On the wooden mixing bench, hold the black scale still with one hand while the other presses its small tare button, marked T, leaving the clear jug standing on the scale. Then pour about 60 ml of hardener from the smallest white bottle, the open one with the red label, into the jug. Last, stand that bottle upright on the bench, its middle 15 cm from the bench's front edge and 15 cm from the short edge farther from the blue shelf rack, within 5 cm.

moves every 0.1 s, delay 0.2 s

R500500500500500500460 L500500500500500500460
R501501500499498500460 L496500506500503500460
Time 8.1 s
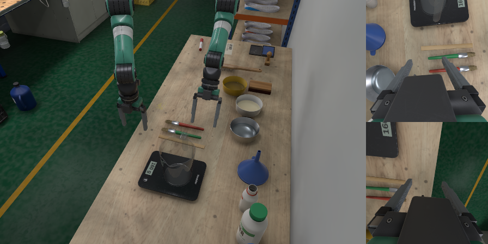C545 R452693435500600500404500527080e447589478 L520692438487588454404500528080e542602514

R503504499496494499460 L489501517500508500460
R505507501493490498460 L481502530500514499460
R507510504491486497460 L475503540501519499460
R508510508489483497460 L471503546501523499460
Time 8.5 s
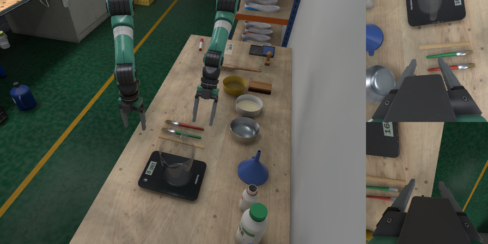C545 R452694435500600498403501524057e447589479 L518692441485588454405500532051e543602515

R508510512489481498465 L470503548501524500470
R508509519489481499500 L469503548501525500500
R507507524489481499500 L469503549501525500500
R506505530489481499500 L469503549501525499500
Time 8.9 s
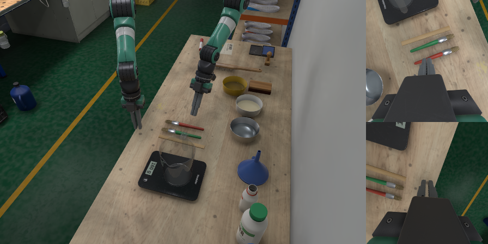C545 R455697437505599487400506505000e446596490 L509693455476588460416501554000e551600518

R504502536489480500500 L470503550501525499500
R503500543490480500500 L470503549501525499500
R502498550491480501500 L470504550502525500500
R500497556493482501500 L469503550502524500500
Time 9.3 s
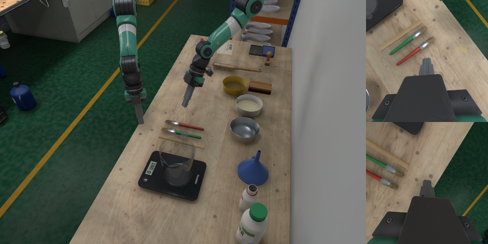C545 R457698447509597477402505483000e444603508 L500694470467589469434502575000e562599509

R499495560494483502500 L470503551502524499500
R497495561496485502500 L471503550501524499500
R496495559498487502500 L472503549501524499500
R496496552500490501500 L475503544501521499500
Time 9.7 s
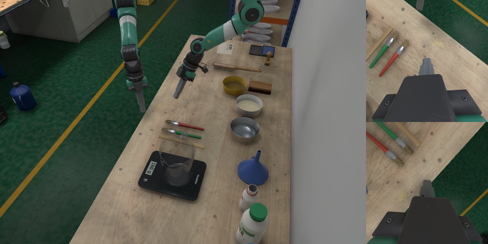C545 R456697465513595472407502463000e440604529 L489695486460590480456501590000e562600495

R496497543501493501500 L480502536501517499500
R497499530501495500500 L487502525501512500500
R499500517
R500500507500499500500 L497500505
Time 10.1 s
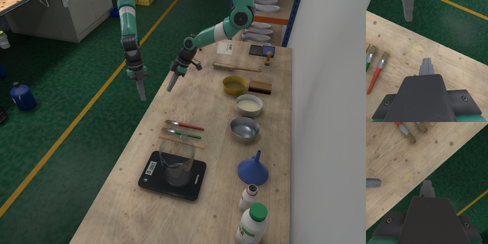C545 R455696482515595473412500453000e437601546 L481696499458590490477501597000e554602491

R500500502
hold
L500500500
B501500501
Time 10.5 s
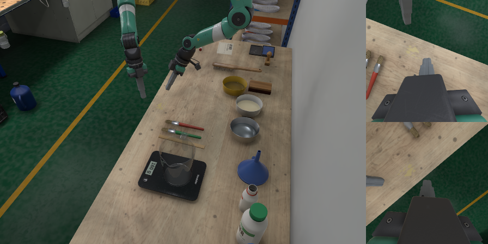C545 R455696485515595473413500451000e437600549 L480696501457590492481500598000e552603491

B506499507
B516497518
B527495532
B538493544
B547492555
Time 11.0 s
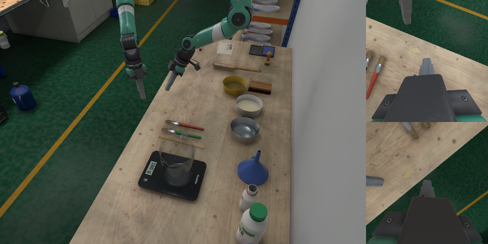C545 R454696482516595473414500449000e435600545 L480696499457590491479500598000e552603490

B555491564
B561490571
B565490576
B568490580
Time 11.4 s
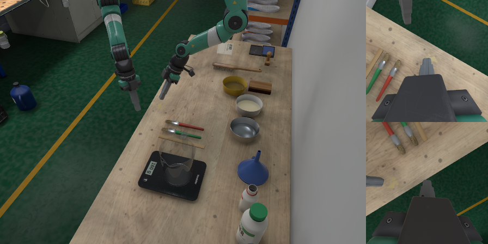C545 R451696460519595476422500437000e423600520 L474696481459590484465500594000e546603483

B569491581
L500500500 B568491580
B564491576
B559491570
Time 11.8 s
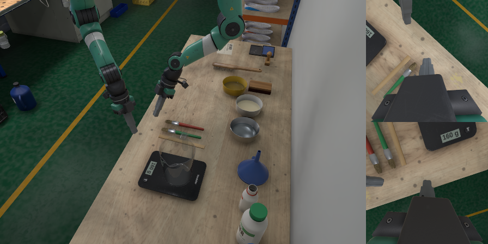C545 R453696426524595481439500421000e412600478 L470696451464590476444500583000e540603470

B553491562
B546492553
B536494543
B526496531
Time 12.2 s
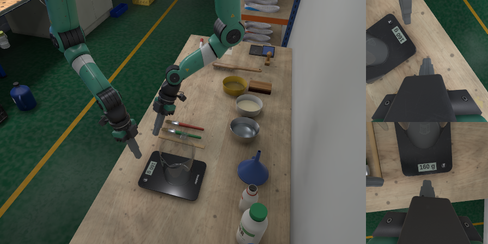C545 R461696396528595486456500410000e410600439 L473696425470590469428500570000e538603458

B515497518
hold
hold
hold
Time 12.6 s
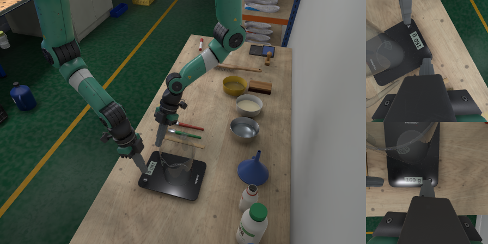C545 R468696383529595489465500406000e412600421 L476696413473590466422500563000e538603452

hold
hold
R500502499 L498506496
R501505497 L496512492
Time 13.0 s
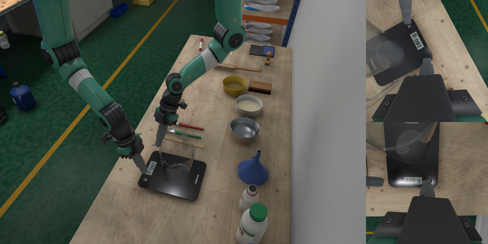C545 R467696384529595489465500406000e412600421 L476696413473590466422500563000e537603452

R501508495 L494517490
R502509495 L494518490
R502510495 L495516493
R502511495 L497513495
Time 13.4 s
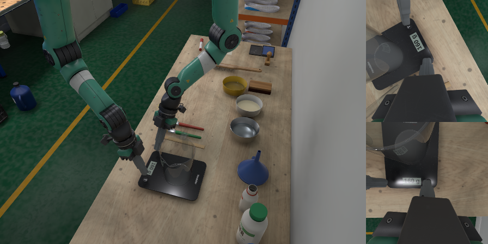C545 R468697383529595489465500406000e413600421 L475700411473590466422500563000e534603451

R502511496 L498510497
R502510497 L500507499
R502508498 L499505499
R501506499 L500504500
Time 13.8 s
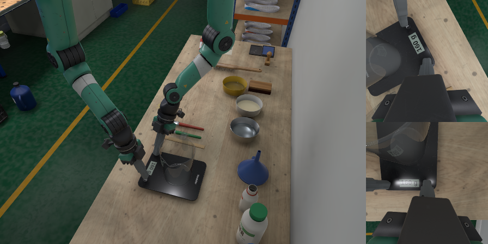C545 R468701381529595489465500406000e417602419 L474704409473590466422500563000e529604449

hold
hold
hold
hold
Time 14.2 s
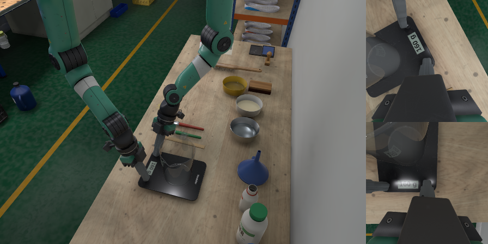C545 R469703381529595489465500406000e418602417 L474705409473590466422500563000e527604449

R500503500
R500506500
R500507501
R499507501
hold
R499502500
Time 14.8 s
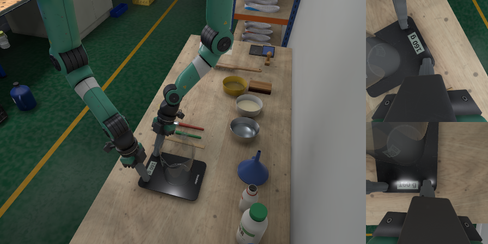C545 R469704381529595489465500406000e419602416 L474705409473590466422500563000e527604449

R498492500
R497484501
R497484501
hold
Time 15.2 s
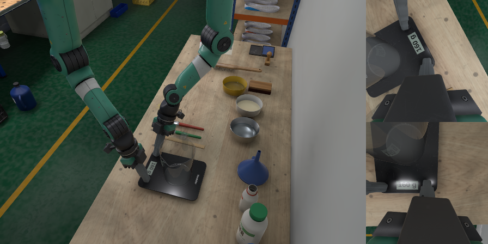C545 R469705381529595489465500406000e419602416 L474705409473590466422500563000e527604449

hold
hold
hold
R499489497500500499540 L501493502500500500540
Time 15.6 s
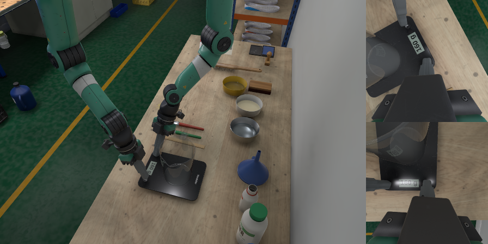C545 R468701381529595489465500406000e417602419 L474705409473590466422500563000e527604449

R500478491499500497540 L502483504500500500540
R506470477497501492540 L502470507499502501540
R514469462495501488540 L501462509499504503540
R521473449494502484540 L499455510498506504540
R527478441492502482533 L497452511497508505540
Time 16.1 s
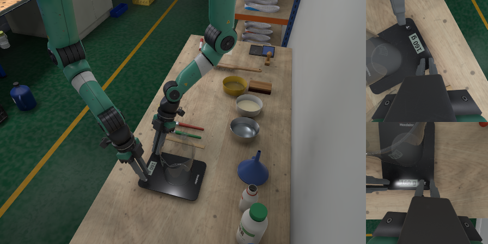C545 R468695379532594488465500406022e417601422 L474701410472590466422500563017e532604450

R533481442492501481500 L495450511496509506535
R540482446492500482500 L494450511496510506500
R548479457494496483500 L493449511495511507500
R555476468495493484500 L492449512495512507500
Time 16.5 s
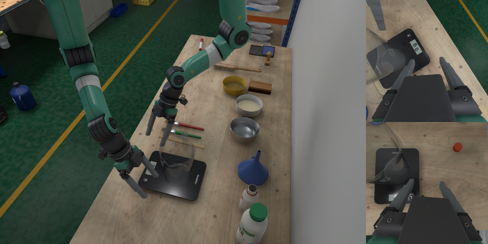C545 R477688362549585481463501407069e425603420 L473686413466587466427498569074e543601454

R560473481496490486500 L491449512495513508500
R562471491497488487500 L490449513495513508500
R563471500497487489500 L490449513494513508500
R563470505498486490500 L490449513494514509500
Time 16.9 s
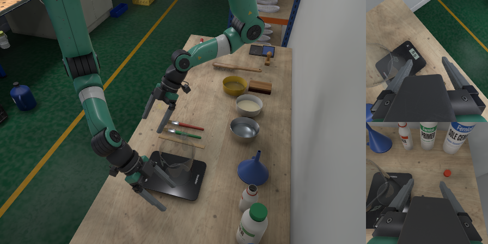C545 R493681350565574480469501405069e430604409 L471670417455583466437497577080e553597456

R562471509498485491500 L489449513494514509500
R561471512499485492500 L489449512494514509500
R559471514499485493500 L489452512494513508500
R556473515499485494500 L490457511495512508500
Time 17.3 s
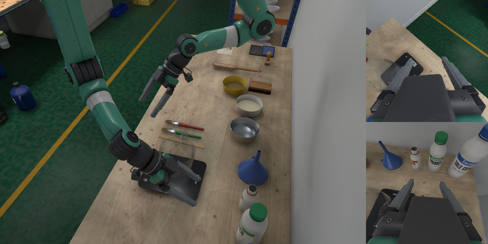C545 R514671350575565489484501401069e434604401 L468653421443576469449497586080e560593457

R547477514499487495500 L491465509496510507500
R537482512500490496500 L493473507497508505500
R523488508500494497500 L496483505498505503500
hold
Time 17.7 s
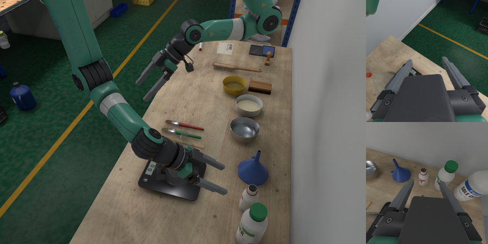C545 R532662355580560501500501400069e442603394 L465639425433569473461499592080e564591458

hold
R501500500500499500500
R500500500
hold
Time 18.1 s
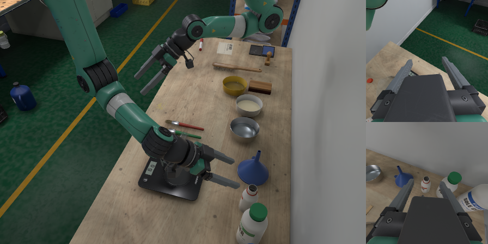C545 R538659357581558505506500400069e445602392 L464635426430567475466500594080e565590458

hold
R500502500 L500501500
R500506500e500506500 L500506500e499506502
R500513500e500514501 L500513500e499514502
R500521500e499522501 L499522500e500522501
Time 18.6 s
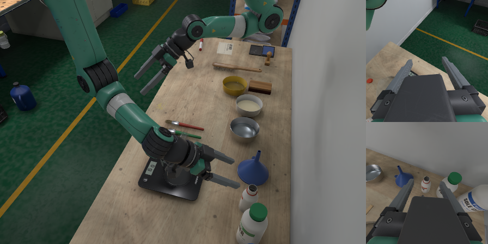C545 R538660357581558506506500400069e445602392 L464635426430567475466500594080e565590458

R500529500e500526500 L499529500e500526501
R500534500e502527498 L500534500e500528500
R500533500e501528499 L500532500e500528501
R500530500e500528500 L500530500e500528501
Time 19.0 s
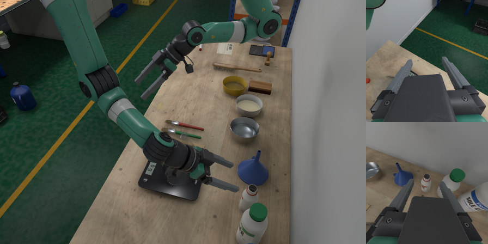C545 R538665357581558505506500400069e446607392 L464640426430567475466500594080e565596459

R500528500e500528500 L500528500e500528501
R500528500e500528500 L500527500e500527500
R500528500e500528500 L500527500e500527500
R500527500e499528500 L500527500e500527500
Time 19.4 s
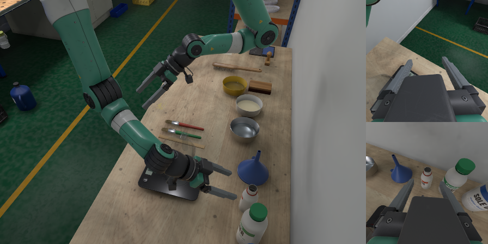C545 R538676357581558505506500400069e446616391 L464651426430567475466500594080e565605459

R500527500e500528500 L500528500e500527500
R500527500e500528500 L500528500e500527500
R500527500e499528501 L500527500e500527500
R500527500e500528500 L500527501e500528501
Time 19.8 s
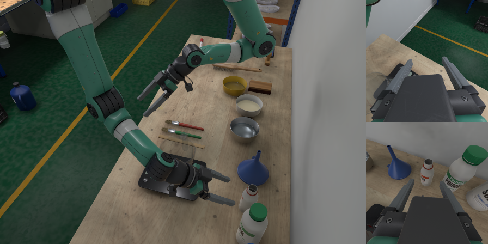C545 R538685357581558505506500400069e446625391 L464660426430567475466500594080e565614459

R500525500e499528501 L500525500e500528501
R500521500e498528502 L500520500e501527501
R500513500e498520502 L500513500e500519501
hold
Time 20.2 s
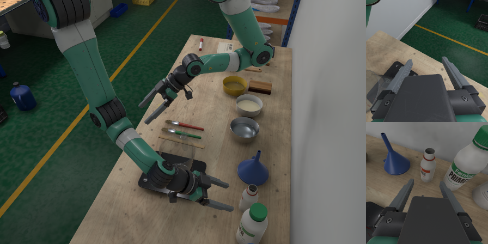C545 R538693357581558505506500400069e446634391 L464669426430567475466500594080e565623459

hold
hold
R511503500
R523506501500501500500
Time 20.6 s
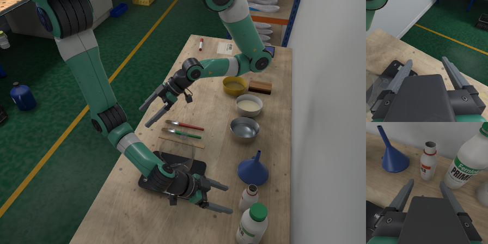C545 R538697357581558505506500400069e445639392 L464672426430567475466500594080e565627459

R536507501 L500500500
R540507502
R537505502
R532503502
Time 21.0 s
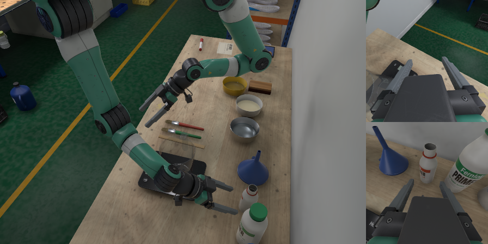C545 R543698357581558505506500400069e450638389 L464672426430567475465500594080e565627458

R526502501
R522501501
R515500501499500500500
hold
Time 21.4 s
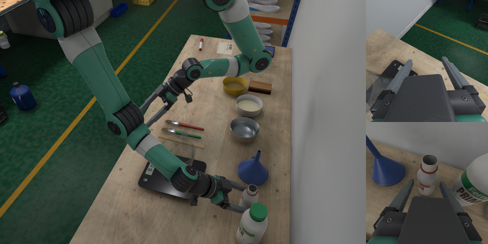C545 R555699358581558505506501400069e461633385 L464672426430567475466500594080e565627458

R502500500
R500500500500500500475
hold
hold
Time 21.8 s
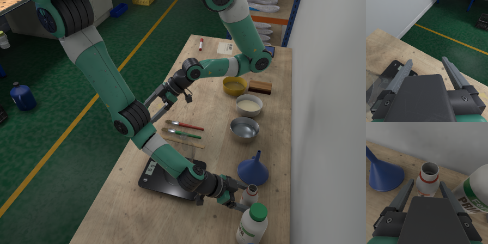C545 R558699358581558504505500400069e465631383 L464672426430567475466500594080e565627458

hold
hold
R500501500500500500492
R500499500
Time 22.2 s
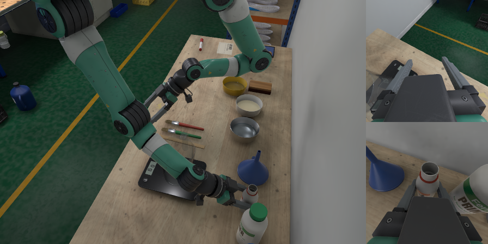C545 R558699358581558504505500400049e465631383 L464672426430567475466500594080e565627458

R498492500
R494483500
R486475499
R478471499
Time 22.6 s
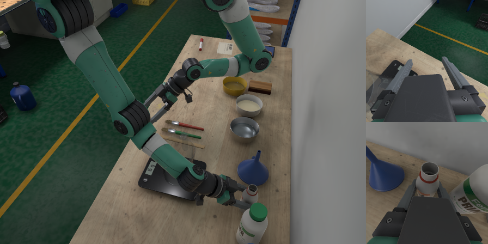C545 R558699358581558504506500400049e464631383 L464672426430567475466500594080e565627458

R475474499
R477479499
R485487499
hold
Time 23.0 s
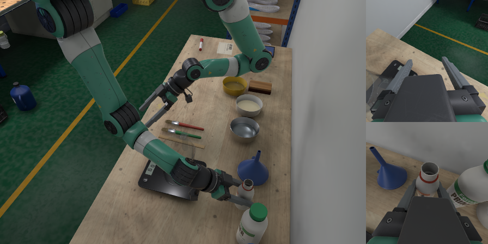C545 R553691358581558504505500400049e455636388 L463672426430567475466500594080e565627458

hold
hold
hold
R497496495496502500500
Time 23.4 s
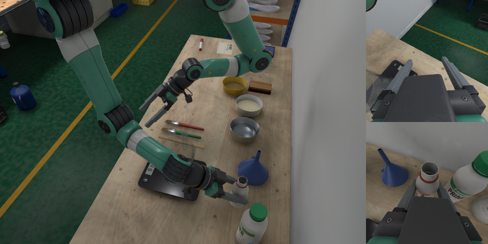C545 R549687358581558504505500400049e451638390 L464672426430567475466500594080e565627458

R493492491492504501500
R482486491486504501500
R472480496481504501500
R463475501478503501500
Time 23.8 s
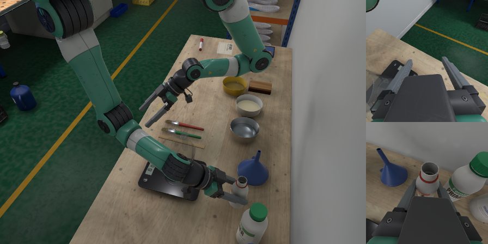C545 R548687357581558501504497400049e450638391 L464672426430567475466500594080e565627458

R458472505476503501500
R456470507476503501500
R455469509476502502500
R455468511475502502500
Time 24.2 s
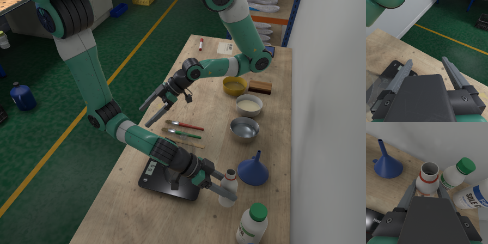C545 R538680356580558485500474403049e438641400 L464672426430567475466500594080e565627458

R454468511475501502500
R454468512475501501500
R453468513476501502500
R454468513476501502500
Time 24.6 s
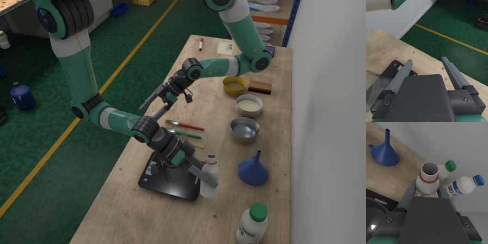C545 R523669359578553468499449414049e423641410 L464672426430567475466500594080e565627458

R455468513477501502500
R461472512479500501500
R468477510483500501500
R480485506489500500500
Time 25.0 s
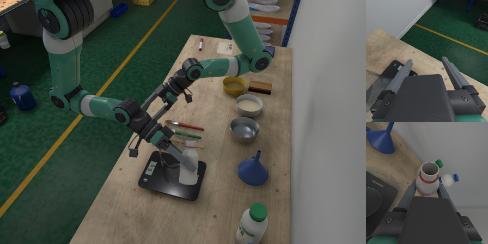C545 R508659363577544454499428430049e405636417 L464672426430567475466500594080e565627458

hold
R497497500
hold
hold
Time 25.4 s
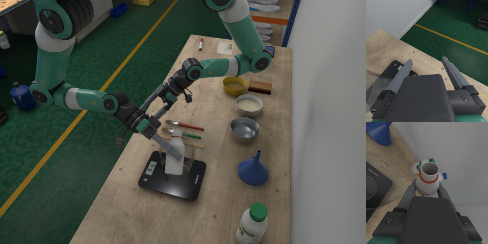C545 R499653365577537447500419442049e394631417 L463672426430567475466500594080e565627458

hold
R499501498493500501500
R498501497486500502500
R498501496480500503500
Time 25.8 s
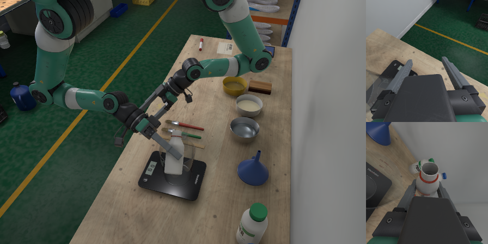C545 R499653365577537447499418442049e394630417 L464672426430567475466500594080e565627458

R499499496478500503500
R500498496478500502500
R500496497478500502500
R500496498479500502500
